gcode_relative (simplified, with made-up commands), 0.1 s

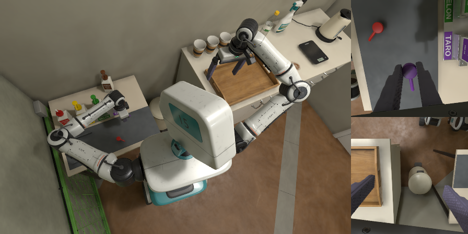R 360 -289 521, 0 0 -100, 0 100 0, 128. L 419 215 137, 0 0 -100, 98 22 0, 25. Base. Camera -61 159 1231, 34 -22 -91, -29 -95 12

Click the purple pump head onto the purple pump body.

T2 G91 G1 X12.4 Y2.9 Z11.7 A0.0 B0.1 C-8.2 S14.4
